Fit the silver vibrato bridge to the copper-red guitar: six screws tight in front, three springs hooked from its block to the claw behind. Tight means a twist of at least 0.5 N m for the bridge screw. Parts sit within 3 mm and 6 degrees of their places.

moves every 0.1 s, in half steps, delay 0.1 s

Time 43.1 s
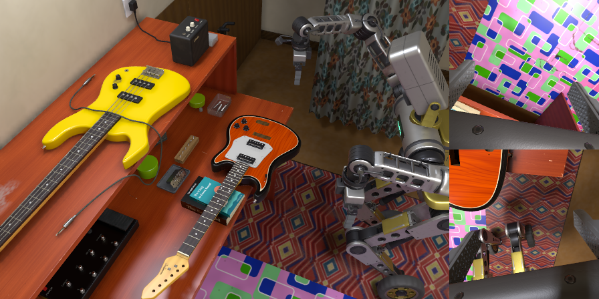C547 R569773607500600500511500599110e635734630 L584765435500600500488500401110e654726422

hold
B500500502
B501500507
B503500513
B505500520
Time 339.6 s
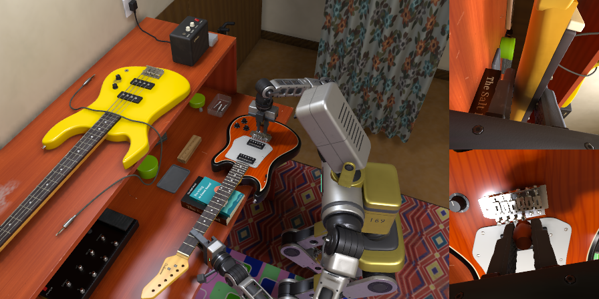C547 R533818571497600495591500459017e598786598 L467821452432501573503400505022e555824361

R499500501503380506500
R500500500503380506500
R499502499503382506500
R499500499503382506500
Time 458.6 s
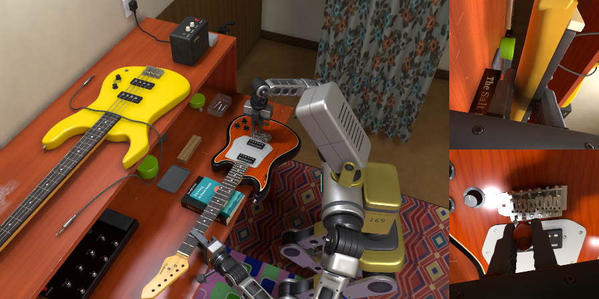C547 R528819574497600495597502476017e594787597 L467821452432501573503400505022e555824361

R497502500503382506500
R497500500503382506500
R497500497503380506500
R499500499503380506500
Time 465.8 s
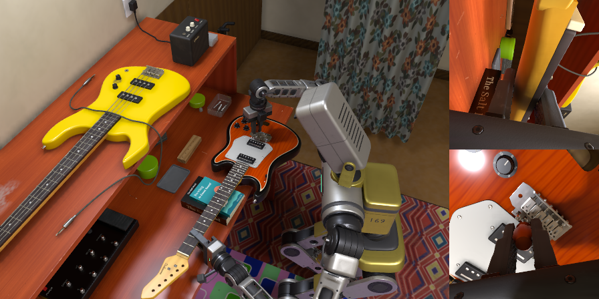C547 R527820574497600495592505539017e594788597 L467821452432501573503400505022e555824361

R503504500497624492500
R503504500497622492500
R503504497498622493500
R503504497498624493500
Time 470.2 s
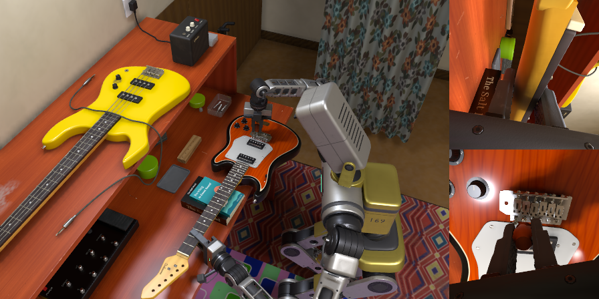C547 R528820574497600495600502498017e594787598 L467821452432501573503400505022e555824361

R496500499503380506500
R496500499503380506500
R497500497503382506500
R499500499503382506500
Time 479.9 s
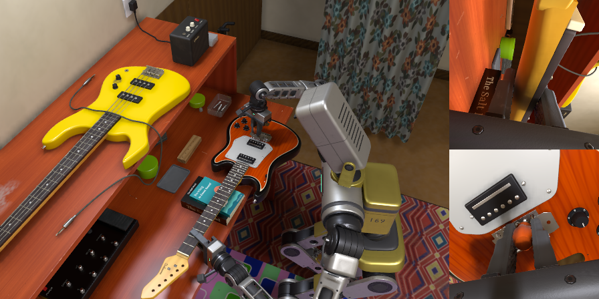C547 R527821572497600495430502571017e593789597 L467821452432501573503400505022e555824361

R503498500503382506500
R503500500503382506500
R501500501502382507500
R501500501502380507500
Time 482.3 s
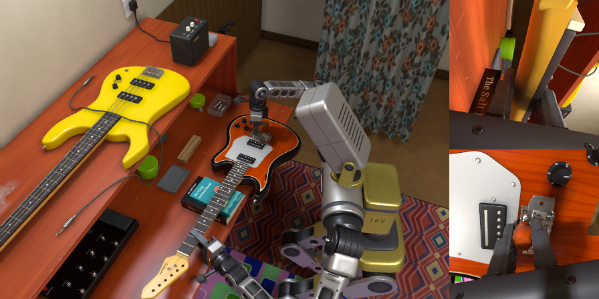C547 R527821573498600495503505600017e593789597 L467821452432501573503400505022e555824361

R500506503498566496500
R500506503497606494500
R502506504497618494500
R503506503498618493500
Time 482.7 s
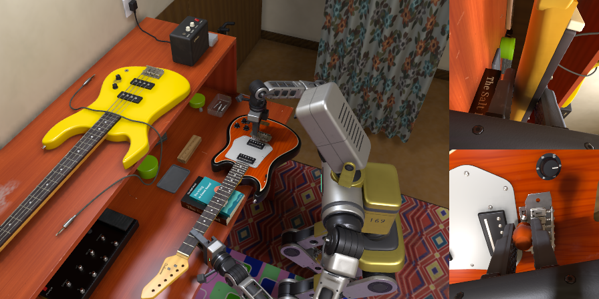C547 R527821573497600495545506589017e593789597 L467821452432501573503400505022e555824361

R503506503498618493500
R504506501498618493500
R504506501498620493500
R503506500497620492500
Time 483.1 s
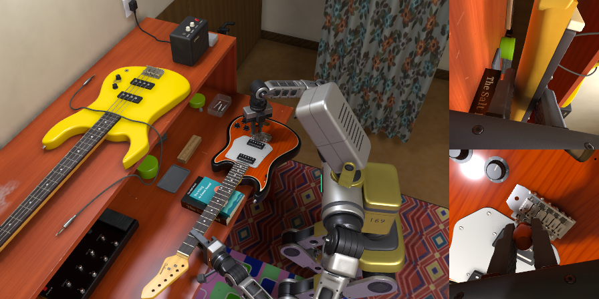C547 R527821574497600495594505535017e594788597 L467821452432501573503400505022e555824361

R504506498497618492500
R504504498498618493500
R504504496497618492500
R504504496497618492500
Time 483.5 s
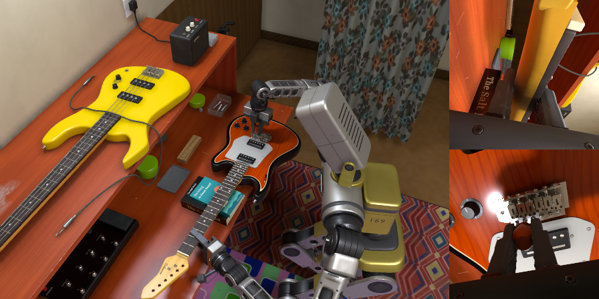C547 R528821574496600495587501451017e596787598 L467821452432501573503400505022e555824361

R503504494497618492500
R501504496497618492500
R500504494497618492500
R500504494497618492500
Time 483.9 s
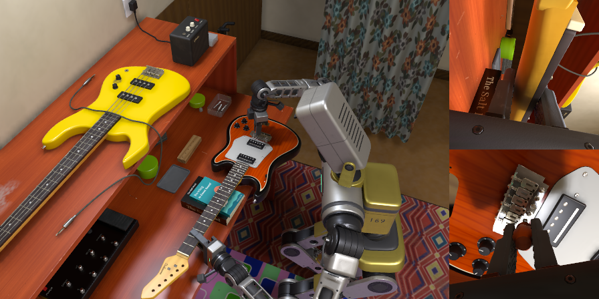C547 R528822573496600495510495401017e596787598 L467821452432502573503400505022e555824361

R500504494497618492500
R497504494497618492500
R497504494497618492500
R496504496495618493500
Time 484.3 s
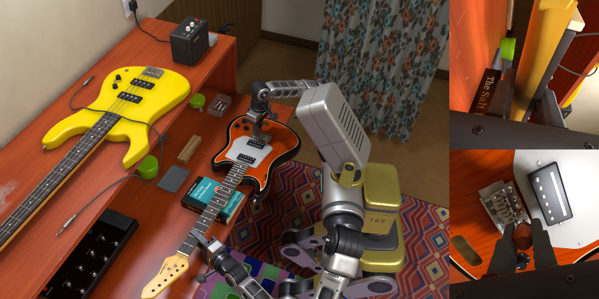C547 R528822573497600496431494428017e595787598 L467821452432502573503400505022e555824361

R496504496495618493500
R496504499495618493500
R496504499495614493500
R496504499497588494500
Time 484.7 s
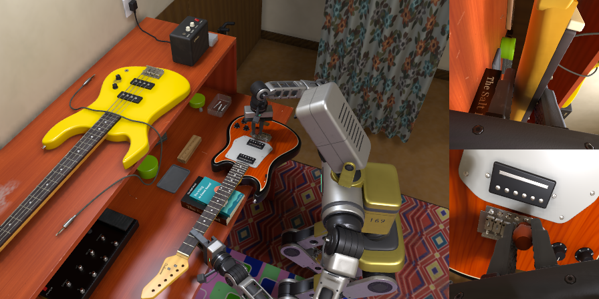C547 R528822572497600496400497504017e595788597 L467821452432502573503400505022e555824361

R496504499498558496500
R497504500497544497500
R497504500497538497500
R497504500499526499500
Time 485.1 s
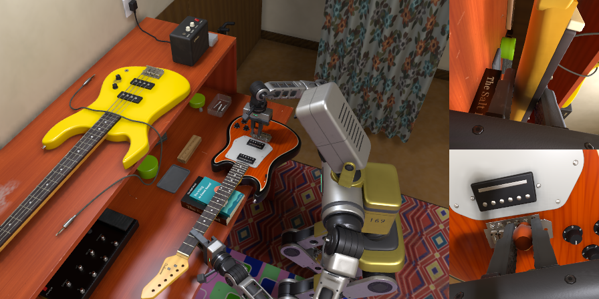C547 R527822572497600495409499541017e594789597 L467821452432502573503400505022e555824361

hold
hold
R497504500499512499500
R497504500499522499500
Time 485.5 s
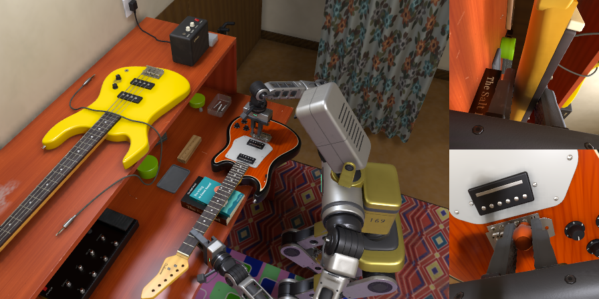C547 R527822572497600496414500550017e594789597 L467821452432502573503400505022e555824361

R497504500499526499500
R497504500499526499500
R499504501500518497500
hold
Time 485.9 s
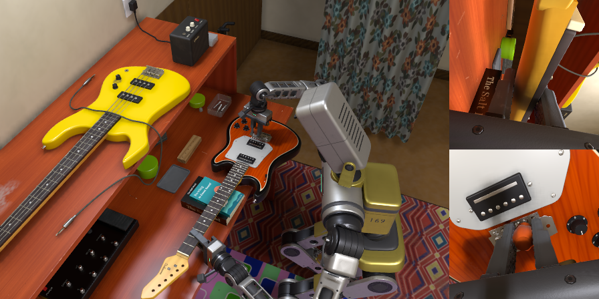C547 R527822572496600495421500561019e594788597 L467821452432502573503400505022e555824361

hold
R499498501
R499492501500498497500
R500490500501456501500
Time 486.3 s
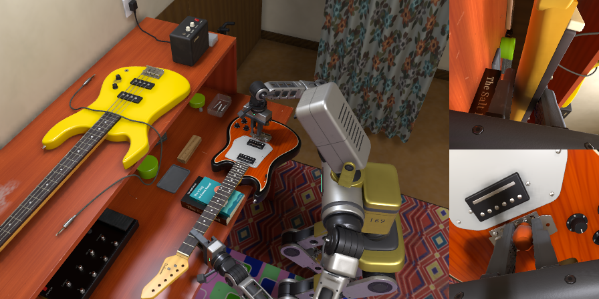C547 R527821572497600495422501563018e594789597 L467821452432501573504400505022e555824361

R503492500502410504500
R503494500503390506500
R503494500503388506500
R503494500503388506500
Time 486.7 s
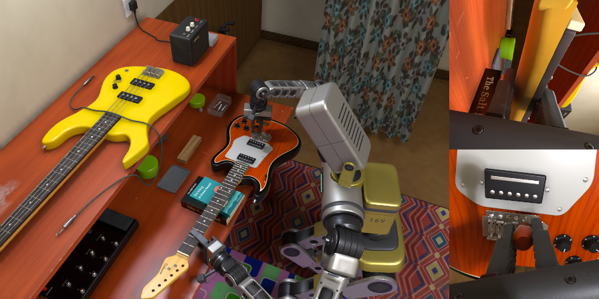C547 R528820572498600495401498513018e593789597 L467821452432501573503400505022e555824361

R501494501503386506500
R501494501503386506500
R501494501503386506500
R501494501502386507500
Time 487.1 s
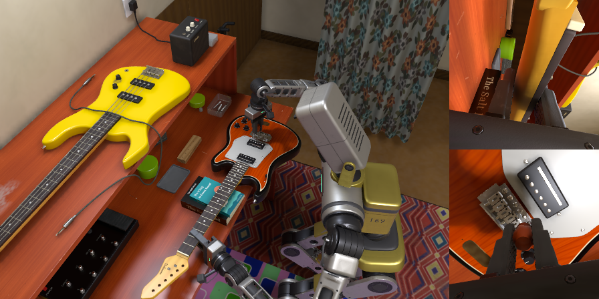C547 R528818573497600496433495426018e593788597 L467821452432501573503400505022e555824361

R500494503502386504500
R499496504503386506500
R496496504503386506500
R496498504503388506500
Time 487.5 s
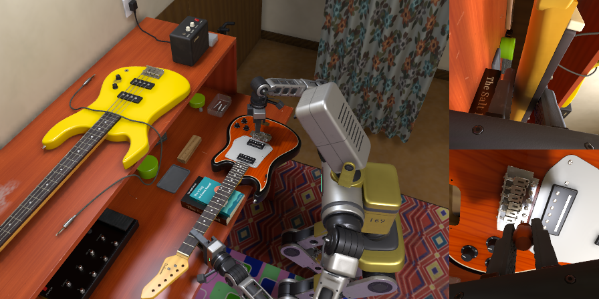C547 R528817573497600495502495400018e594788597 L467821452432501573503400505022e555824361

R493500505503388506500
R494500503503386506500
R494500503503386506500
R494502503502386504500e497500500
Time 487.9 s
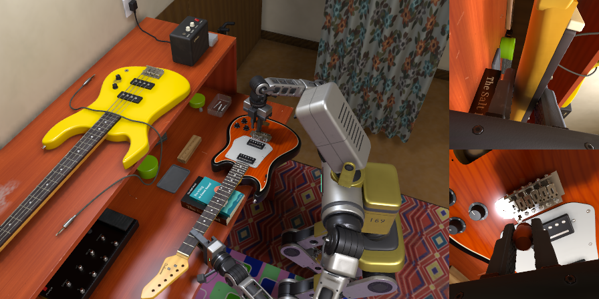C547 R527817574497600495583500444018e593789597 L467821452432501573503400505022e555824361

R493502502502386504500e499492501
R492500500503386506500
R493498502503386506500
R493500502503386506500
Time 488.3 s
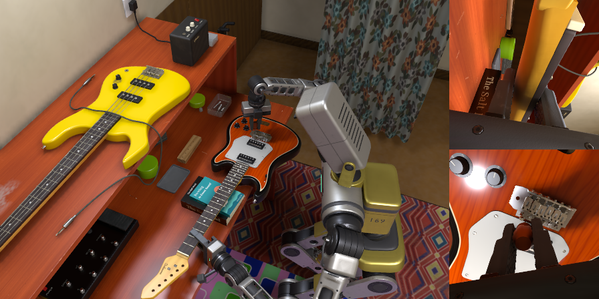C547 R526817575498600495596504527018e592788597 L467821452432501573503400505022e555824361

R494500500503386506500
R494500500503386506500
R496500499503386506500
R497502497503386506500
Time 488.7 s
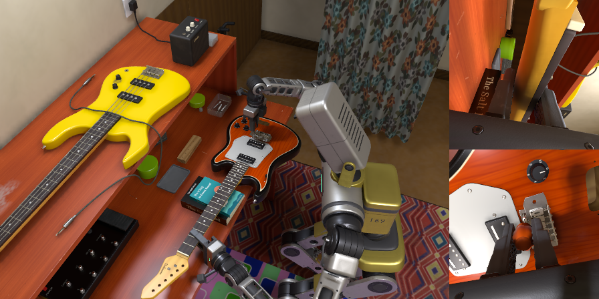C547 R525817575497600495542505590018e590789597 L467821452432501573503400505022e555824361

R498502496503394506500
R500500497500434503500
hold
hold
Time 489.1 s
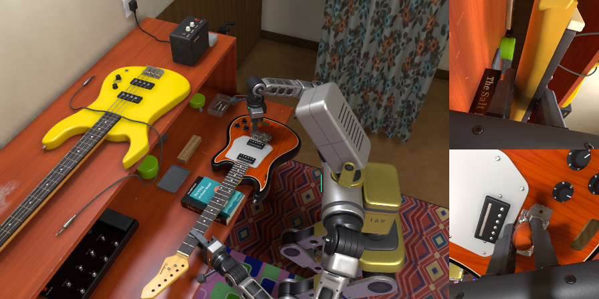C547 R525817574497600495482505598018e590789597 L467821452432501573503400505022e555824361

hold
R497504500
R497506500501502501500
R497508500
R499506499500508500500
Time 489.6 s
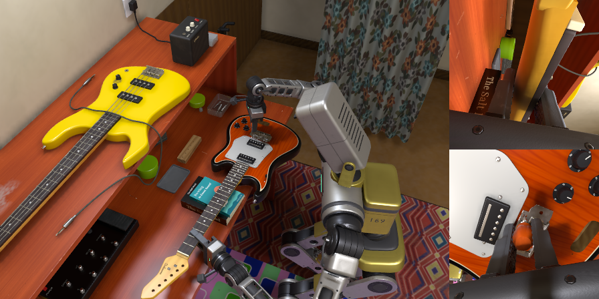C547 R524817574497600495483504598018e590790597 L467821452432501573503400505022e555824361

R499508501498550496500
R500508503497596494500
R500510503497618494500
R502510504497622494500
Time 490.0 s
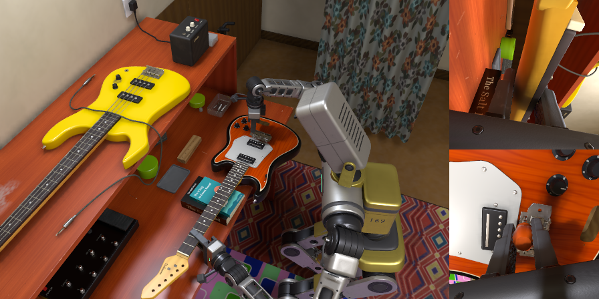C547 R524818575497600495518505598018e590789597 L467821452432502573503400505022e555824361

R503510503495624493500
R503510503497624492500
R504510501498624493500
R504508501497624494500
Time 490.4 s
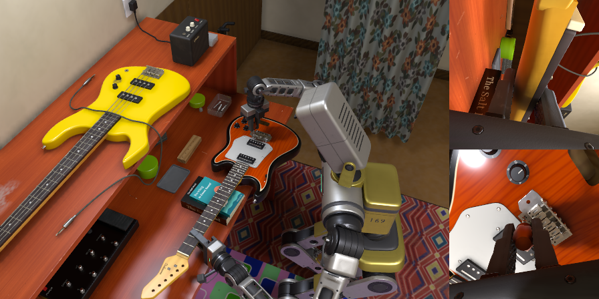C547 R525818575497600495588505548018e591789597 L467821452432502573503400505022e555824361

R504508498497622494500
R504508498498622493500
R503508497497624492500
R503508497498624493500
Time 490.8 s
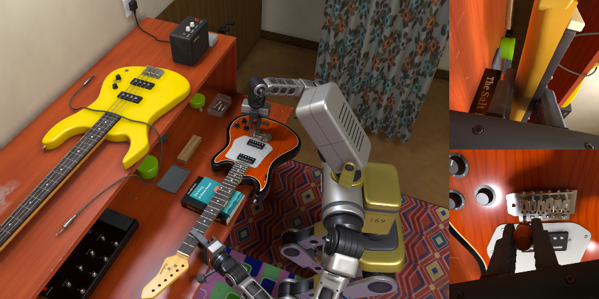C547 R526818576497600495596502472018e592788597 L467821452432501573503400505022e555824361

R501508496498624493500
R501508496498624493500
R500508494498624493500
R500508494498622493500
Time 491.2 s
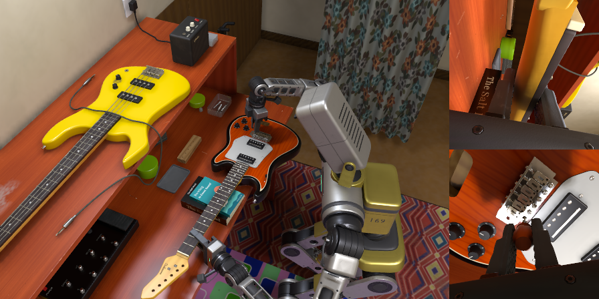C547 R526818575497600495527496404018e593788597 L467821452432502573503400505022e555824361

R498508496498622493500
R497508494497624492500
R496508496497624492500
R496508496497624492500
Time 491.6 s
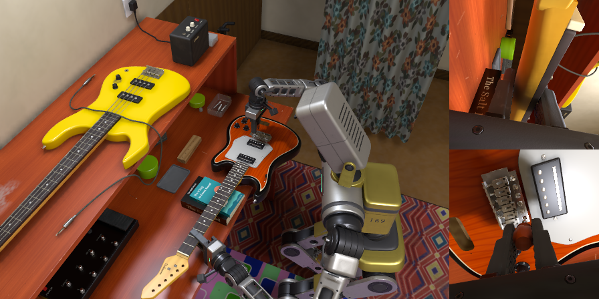C547 R526818574496600495452494413018e592788597 L467821452432502573503400505022e555824361

R494508497497624492500
R496508499497622492500
R496508499497622492500
R494508500497624492500
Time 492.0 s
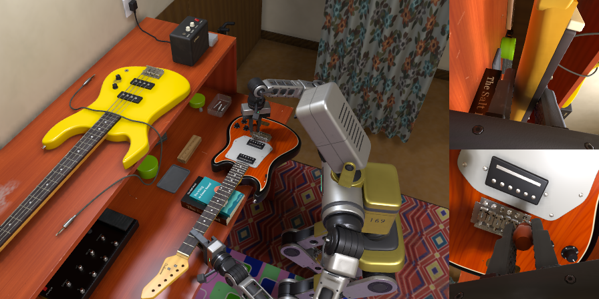C547 R525818573497600495400496495018e591789597 L467821452432502573503400505022e555824361

R496508502497624492500e499494501
R496508502497616494500e501492501
R499508501498574496500e499504499
Re499504499
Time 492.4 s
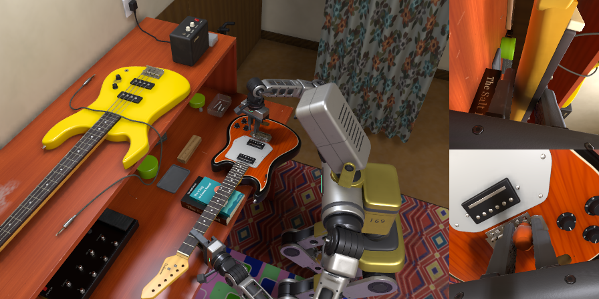C547 R524818574497600495425501566018e591788597 L467821452432502573503400505022e555825361

hold
hold
R500506500500486500500
R501504499500464500500
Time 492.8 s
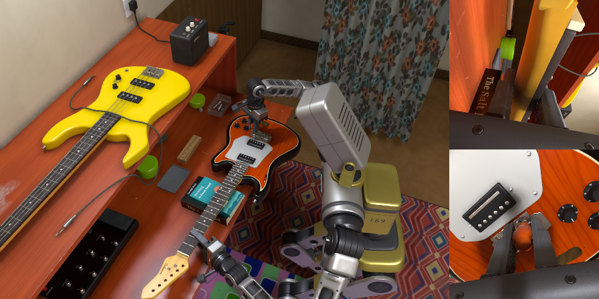C547 R524818574497600496440502580018e590789597 L467821452432502573503400505022e555824361

R503500497501430501500
R503496497504400504500
R504494498505384507500
R504496498503384506500
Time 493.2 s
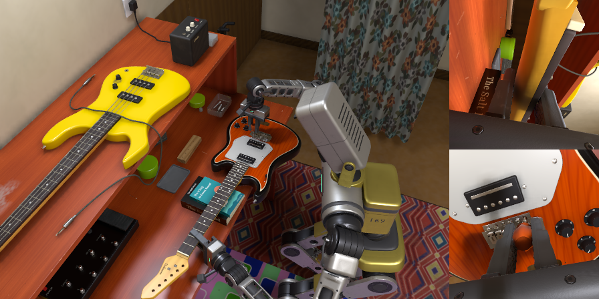C547 R525818573497600495410500543017e590789597 L467821452432501573503400505022e555824361

R506500500503386506500
R504502501503384506500
R503500503503384506500
R503500503503384506500
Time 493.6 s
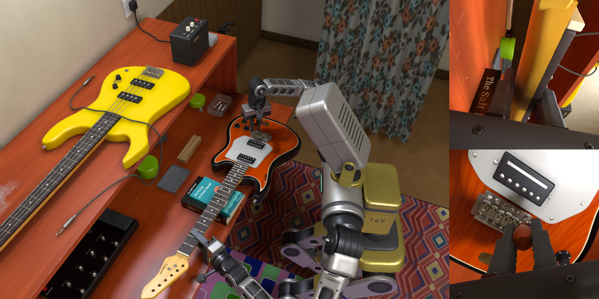C547 R526818573497600495409495458017e592788597 L467821452432501573503400505022e555824361

R502500504503384506500
R502500504503386506500
R500502506503386506500
R499502504503384506500
